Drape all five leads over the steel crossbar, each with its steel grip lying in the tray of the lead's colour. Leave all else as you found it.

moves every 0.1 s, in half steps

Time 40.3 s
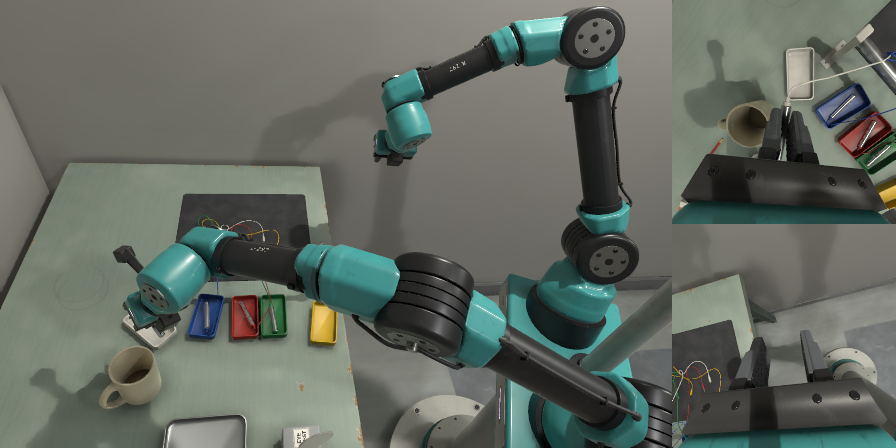C545 R552667481496582557600501507040 L433687362459589519570517569011

L451562529500490504500
L460582562502496504500
L469584568502498504500
L476582559502498504500
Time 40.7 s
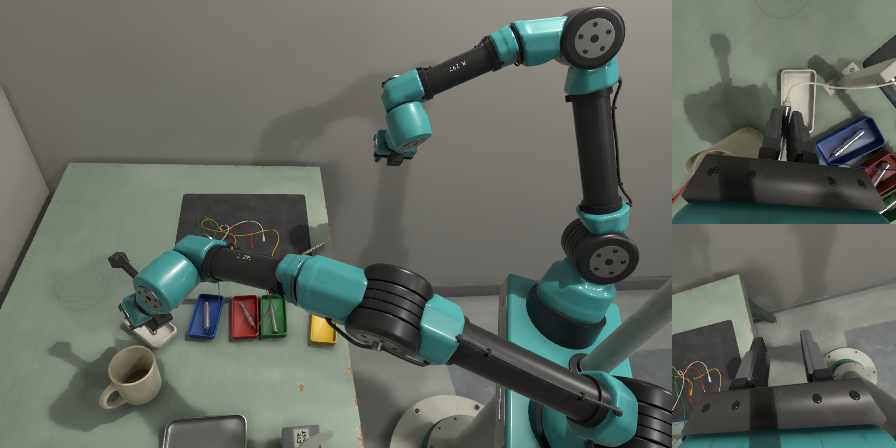C545 R552667481496582557600501507040 L425704374457588519567517572011

L482570544502500504500
L490540523
L497514508
hold
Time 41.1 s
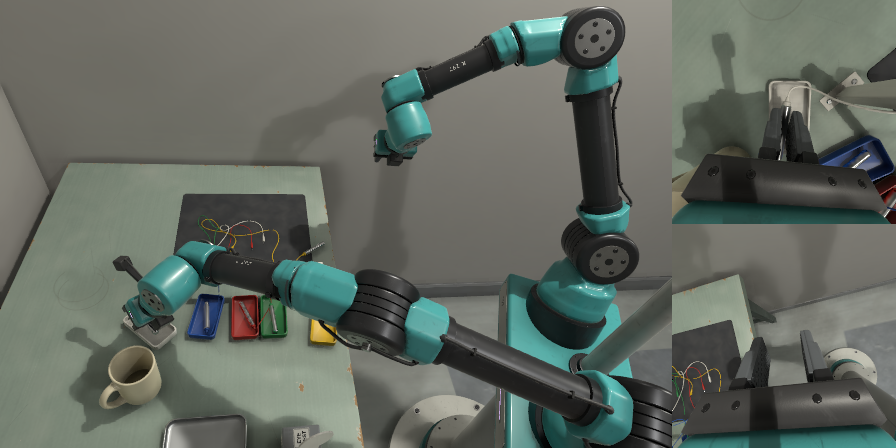C545 R552667481496582557600501507040 L423712378456588520567518572011

hold
hold
hold
hold
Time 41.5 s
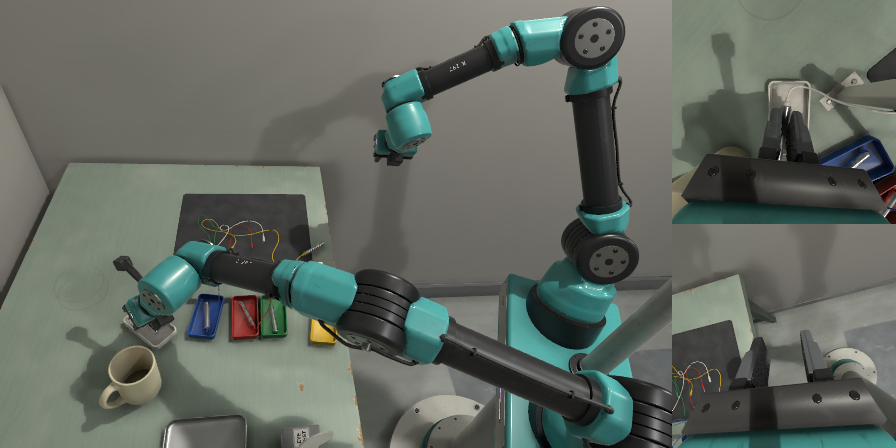C545 R552667481496582557600501507040 L423712378456588520567518572011

hold
hold
hold
hold
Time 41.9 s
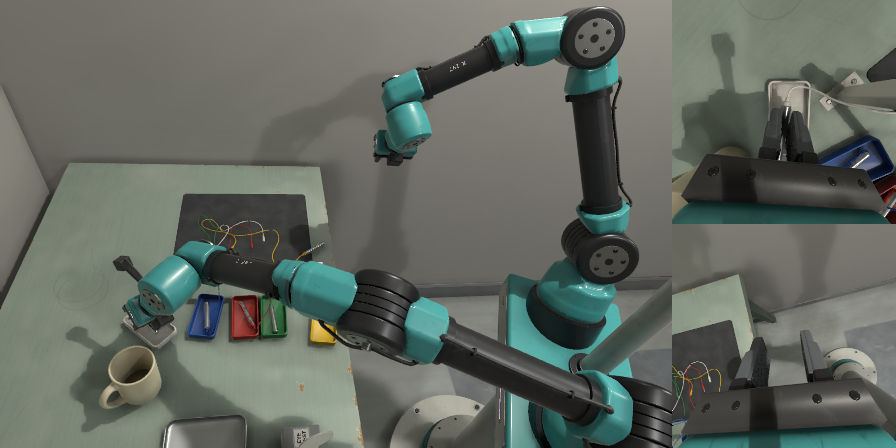C545 R552667481496582557600501507040 L423712378456588520567518572011

hold
hold
hold
hold
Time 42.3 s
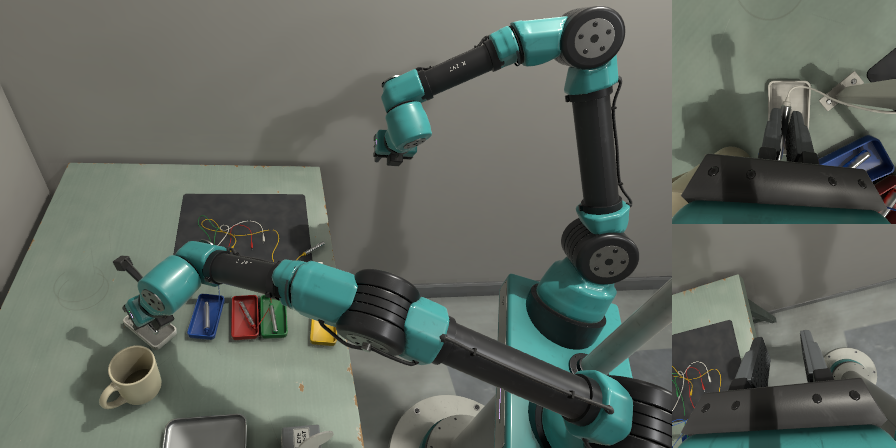C545 R552667481496582557600501507040 L423712378456588520567518572011

hold
hold
hold
hold
